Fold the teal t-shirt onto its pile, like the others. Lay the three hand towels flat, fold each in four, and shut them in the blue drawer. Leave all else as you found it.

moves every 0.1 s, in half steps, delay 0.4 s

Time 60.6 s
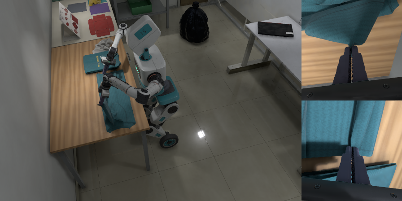C549 R371892679454588488415453478003e422824759 L387855552461592490526500403004e474797515

L533510506
L555516512
L566522517
L569524517
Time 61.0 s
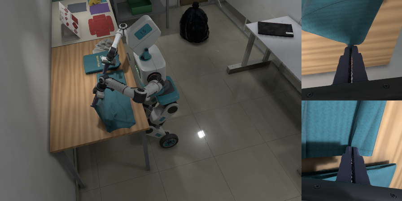C549 R371892679454588488415453478003e422824759 L375856549453587487526500403004e470797517

L568528516500500497500e536508485
L568536516503500490500e528508488
L568544516505500487500e520512491
L568552516504500485500
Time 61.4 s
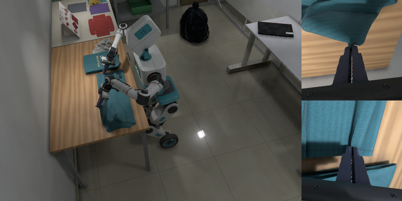C549 R371892679454588488415453478003e422824759 L385859551452586487526500403004e477799513

L565552515502500486500
L559552514502500486500
L550550511502500486500
L540544508504500488500
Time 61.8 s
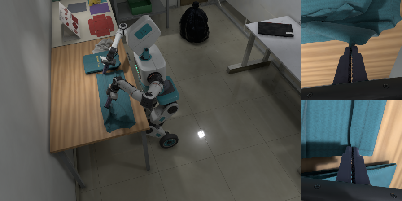C549 R371892679454588488415453478003e422824759 L400867555456589489526500403004e483802510

L532540507503500490500
L527536508503500493500
L523534505501500492500
L518532504501500492500e494502499
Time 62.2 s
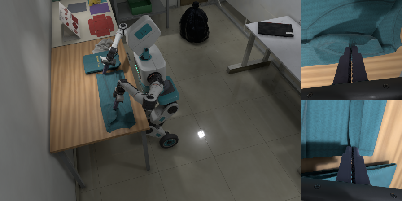C549 R371892679454588488415453478003e422824759 L413878558465593490526499403004e485806508

L512524504503500493500
L506512501
hold
hold
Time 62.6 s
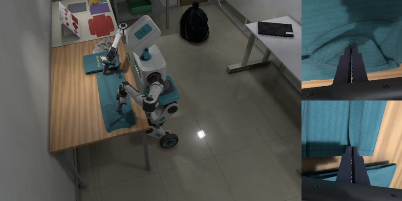C549 R371892679454588488415453478003e422824759 L420886559471595492526499403004e485809507

hold
R497502500501500492510 L500502500500500500504
R496502498504500485509e482480486 L501506502500500497507
R495502496504500482500 L503508500501500494500
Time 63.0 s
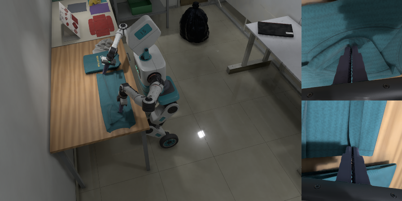C549 R371892679454588488415453478003e422824759 L421890560474596493526500403004e484809507

R497504500504500482515 L503508500502500496512
R500504500504500482500 L503506500502502496500
R503504500504500482508 L503506500501502494500
R504504502504500482500 L506506501501500494500
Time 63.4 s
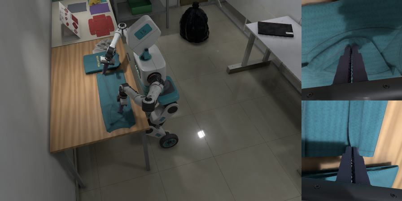C549 R371892678463592490411461477008e419821756 L421891560476597493526500403011e483809507

R507504503504500482500 L510506503503500493500
R511504502504500482500 L514504502503500493500
R512504504506500481500 L514504502503500493500
R512504504506500481500 L518504504501500492500
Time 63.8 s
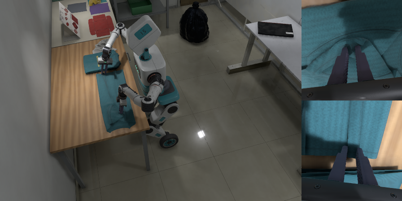C549 R371893678474596493407473476020e416819753 L422892560479598494525500403016e483809507

R515504504504500482503e487486482 L521502505501500492500
R518504504504500488500e495490493 L526500506501500492500
R523500505503500493500 L532500507502500489500
R530502508501500494500 L539502509504500488500
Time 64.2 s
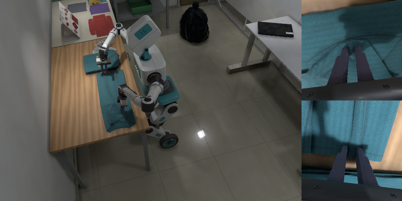C549 R373894679488599497404488475020e412817750 L425893561484599496525500403016e483810507

R533502508 L541502510504500488500
R532500507502500496497 L536500509504500488500
R526498506501500494500 L526498506504500488506
R517492503 L514492502
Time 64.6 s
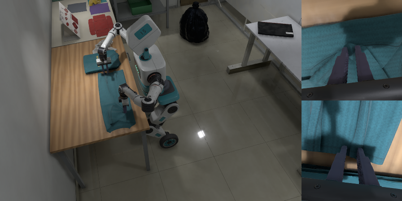C549 R379895680497600499403497475023e411816749 L432893562492600498525500403016e484810507

R510482503502500499504 L504482502500500497510e503486505
R507466503 L498468501
R506452501500500500510 L496456501500500500504
R503440500 L496446501
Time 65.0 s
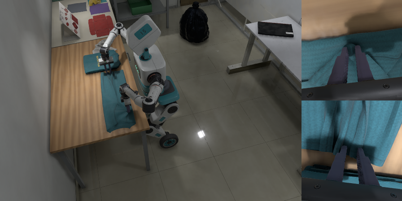C549 R384894682500600500403500475020e413817750 L438893564499600500525500403016e485811506

R503438500e509476499 L496446501
R502462499 L498466501
R500488500
L500500500
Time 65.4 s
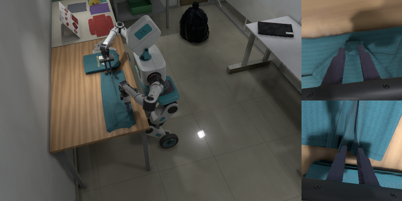C549 R385886682499600500403499475030e415816751 L438885564500600500525500403030e486808507

hold
hold
hold
L498518497500500500504
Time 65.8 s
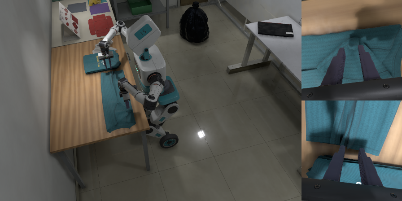C549 R385879682499600500403499474030e416813751 L437879564500600500525500403030e487805508

L498538494500500500508
L500542493
L498538494500500500512
L497534495e494504499
L499530498
L500524500
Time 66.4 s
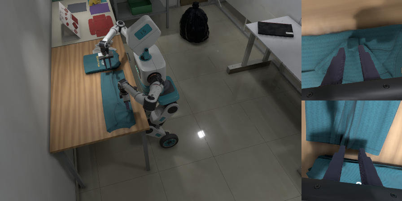C549 R385879682500600500403500475030e416813751 L437884563500600500525500403033e486808507

L502522499
L500520500
L500516500
L500508500
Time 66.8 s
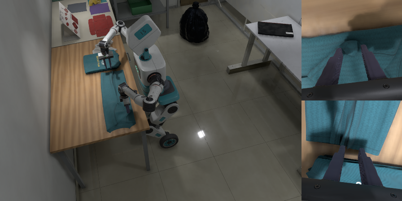C549 R385879682500600500403500475030e416812751 L437890562500600500525500403042e485809507

hold
hold
L500502500500498500492
hold
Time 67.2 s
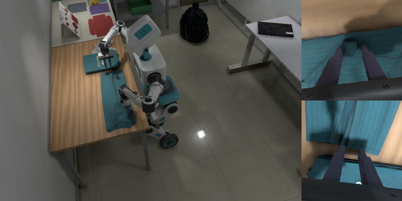C549 R385879682500600500403500475030e416812751 L437895562500600500525500403042e484811506

hold
hold
hold
hold
L500502497499500498495
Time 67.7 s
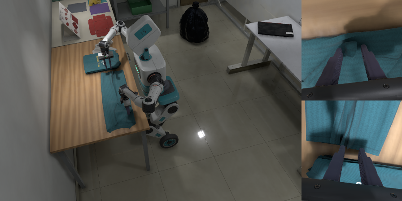C549 R386879682500600500403500475030e416812751 L437895562500600500526500403042e484811506

hold
hold
L500502500500500500493
hold
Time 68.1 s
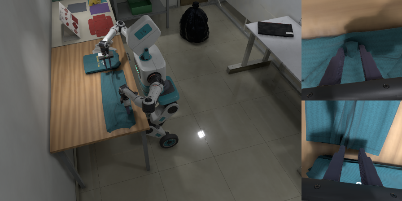C549 R385879682500600500403500475030e416812751 L437895563500600500526500403030e484811506

hold
L500502497497500500494
hold
hold
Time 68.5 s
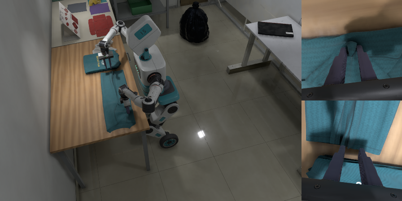C549 R385879682500600500403500475030e416812751 L437895563500600500526500403023e484811506

L502504499500500500494
hold
hold
L502502499499500498494
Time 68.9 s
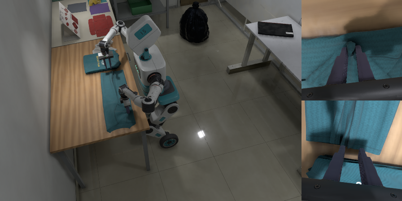C549 R385879682500600500403500475030e416812751 L437895562500600500526500403018e484810507

L502502499499500498494
hold
hold
hold
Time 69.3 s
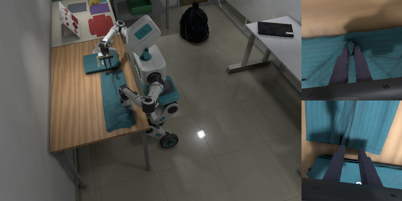C549 R385879682500600500403500475030e416812751 L437895563500600500526500403007e484811506

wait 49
L498490497500502500500
L493476497
L488470496
L483466497
L477464495500500503500
L471462494499500508500
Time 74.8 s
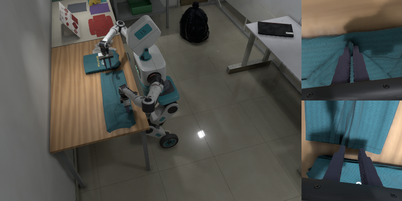C549 R385879682500600500403500475030e416812751 L436894562500600500526500403007e484810506

L463460492496500512500
L460462492495500511500e496480508
L472476495e495484506
Le497494502
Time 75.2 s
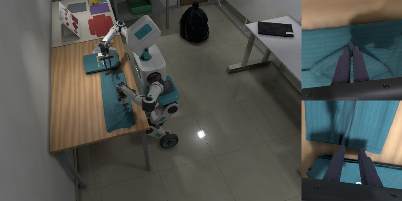C549 R385879682500600500403500475030e416812751 L433887562499600500525500403007e484808507

hold
hold
L500502500501500502500
hold
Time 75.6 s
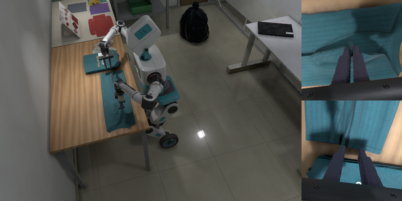C549 R385879682500600500403500475030e416812751 L425879560492600497525500403007e484805509

hold
hold
hold
hold
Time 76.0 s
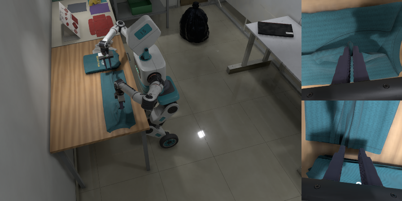C549 R385879682500600500403500475030e416812751 L425879560492600498525500403007e484805508

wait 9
L482474496500500503500
L464448494497500507500
L454442491499500508500
L450446489499500508500e490476514
L447452488499500508500e486474518
L445458488497500510500
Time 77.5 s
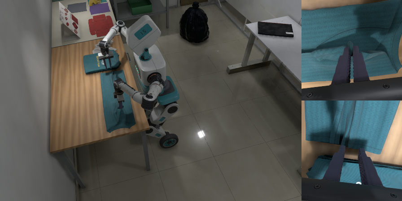C549 R385879682500600500403500475030e416812751 L423876559490599498525500403007e484805509

L439464487497500510500
L438470485499500508500
L432474484499500508500
L427478483497500510500
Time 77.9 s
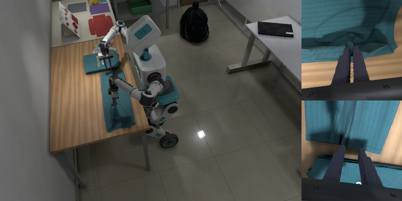C549 R385879682500600500403500475030e416812751 L412864557484599496525501403007e481799512

L421480482495500511500e465488523
L416484481497500510500e463488524
L415486480498500511500
L416494479497500510500
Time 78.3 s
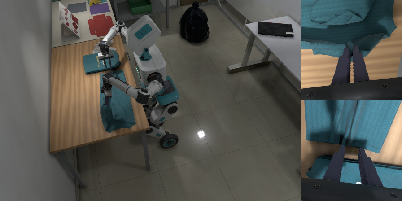C549 R385879682499600500403500475030e416812751 L397858554478597495525501403007e475797515

L415510480499500508500
L413528481499500506500e447516525
L415544480499500506500e445522527
L420552481e447530525
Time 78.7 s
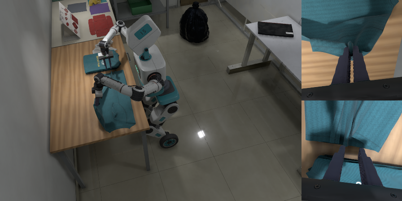C549 R385879682499600500403499475030e416812751 L377854549471595493525500403007e464796521

L435548485498500504500
L457536488498500504500
L496510498
L532484507502500499500
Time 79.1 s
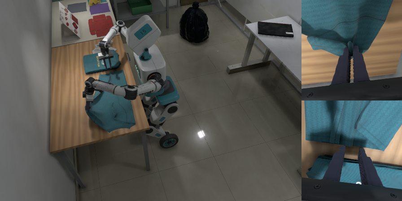C549 R385879682499600500403499475030e416812751 L361861545469595493525501403007e454799526

L563466516502500496500
L585460520501500494500e555468473
L595464523501500494500e562468473
L597474522501500492500e558478474
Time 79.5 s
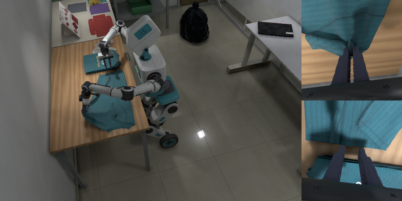C549 R385879682500600500403500475030e416812751 L355867544468594492525500403007e448804528

L593494520503500490500e550490474
L588512521503500490500
L587526519502500489500
L587532519502500489500
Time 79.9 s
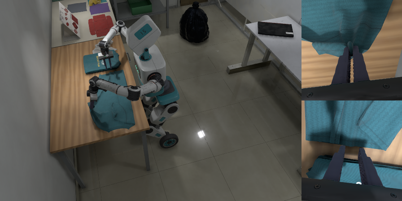C549 R386879682500600500403500475030e416813751 L373859548471595493525500403007e459798523

L583538517504500488500e537510479
L576540517505500489500
L568542516504500488500
L564544514504500488500
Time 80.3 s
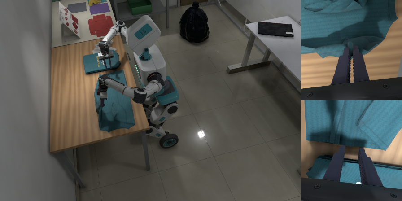C549 R385879682500600500403500475030e416812751 L392862553477597494525500403007e470797517

L559550514504500488500
L555552512502500489500
L549552510502500489500e507512493
L541550510503500490500
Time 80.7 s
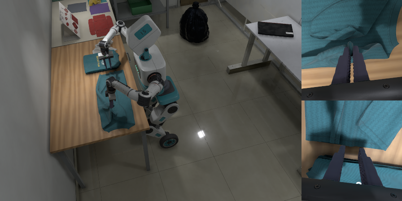C549 R386879682500600500403500475030e416812751 L408871556484599496525500403007e477801512

L533546508503500490500
L529542506503500490500
L523540505501500492500
L518536504501500494500
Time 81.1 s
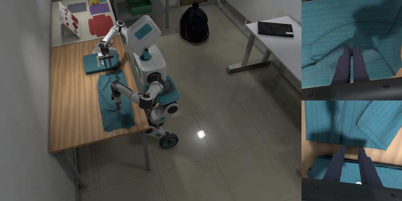C549 R385879682500600500403500475030e416812751 L420882559492600498525500403007e480805510

L511522502
L504508499502500499500
hold
hold
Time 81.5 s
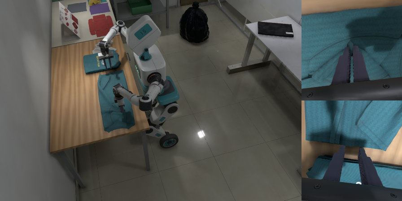C549 R385879682500600500403500475030e416812751 L426891560498600500525500403007e479808508

hold
hold
R498516472500500500503
R495532445500500500504
R493538439
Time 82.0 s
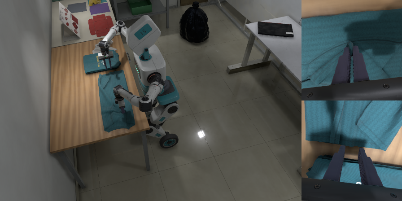C549 R385879682500600500403500475030e416812751 L427893560499600501525501403007e479809508

R493534446
R495530459499500498500
R496528471
R499526481
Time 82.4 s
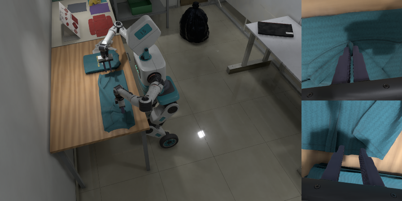C549 R385883674500600501403500475034e411811746 L427893560499600501525501403007e479809508

R500522490498500501503
R501520494
R500520497
R499518496
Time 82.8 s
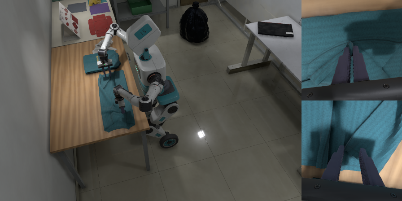C549 R384891666501600500403501475034e404811737 L427893560499600501525501403007e479809508

R499514498
R500508500500500500497
R500502500500500500496
R500502500500500500509
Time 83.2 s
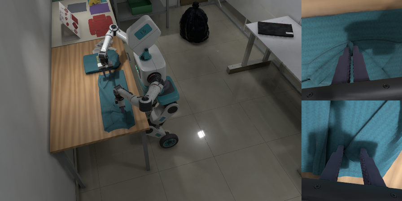C549 R384895665500600500403500475037e402812736 L427893560499600501525501403007e479809508

hold
hold
hold
hold
hold
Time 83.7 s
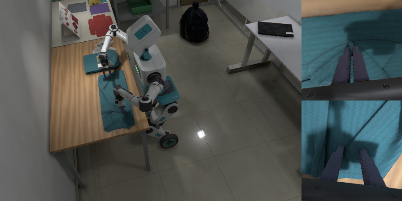C549 R384896665500600500403500475037e402813736 L427893560499600501525501403007e479809508

hold
R501502502502500499492
R504502502502500499490
Re502494499
R504502502
R506502501
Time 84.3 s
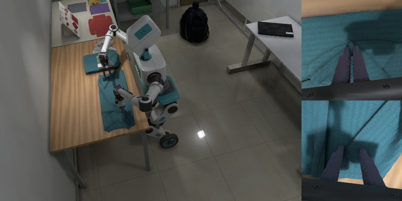C549 R384896665500600500403500475036e402812736 L427893560499600501525501403007e479809508

R506502501500500500490
R506502501500500500490
R504502502499500498492
R504502502500500497492
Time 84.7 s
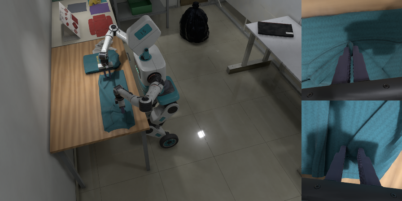C549 R384896665500600500403500475026e402812736 L427893560499600501525501403007e479809508

R504502502502500499492
hold
R503502500500500500495
hold
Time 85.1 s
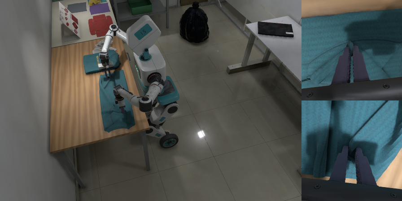C549 R385896665500600500403500475017e403812736 L427893560499600501525501403007e479809508

R501502502
hold
hold
hold
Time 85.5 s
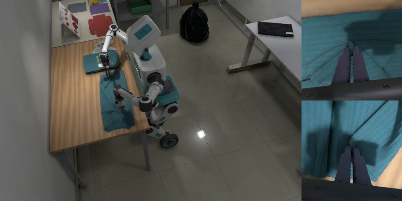C549 R385896665500600500403500475003e403812736 L427893560499600501525501403007e479809508

hold
R496484508
R488468514
R482462516
R479466515500498497500
R476470517
R469474519500500500500
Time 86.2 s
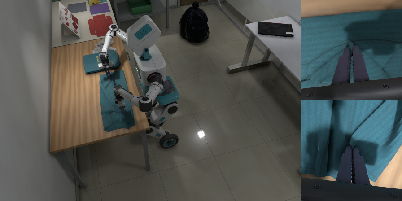C549 R385895666500600500403500475003e403812737 L427893560499600501525501403007e479809508

R463476521
R458480520
R456484517e498492494
R455490512
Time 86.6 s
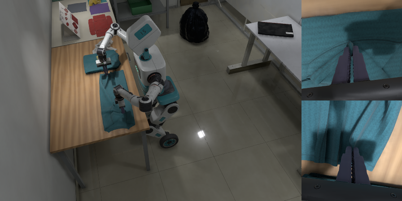C549 R380887669501600500403501474002e405811739 L427893560499600501525501403007e479809508

R447492505
R438496500
R432498494
R431500493
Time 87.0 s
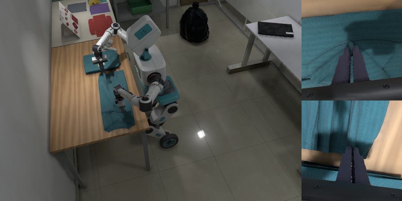C549 R372883673501600500403501474002e406810740 L427893560499600501525501403007e479809508

R442500494
R462500498
R488502501500500507500 L500500500
R512502504498500511500
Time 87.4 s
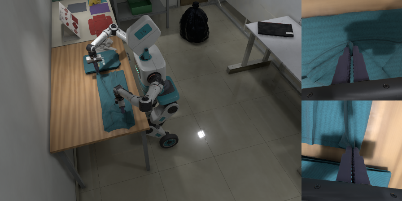C549 R359881673502600500403501474002e402810734 L427893560499600501525501403007e479809508

R536504509496500512500e528494544
R547508511496500512500
R550512511496500512500
R547514511498500511500
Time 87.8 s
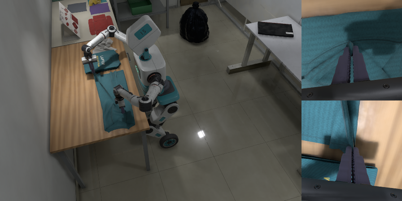C549 R350882672500600500403500474002e399811730 L427893560499600501525501403007e479809508

R540516508497500510500
R533518506497500510500
R529524506497500510500
R526528506497500510500
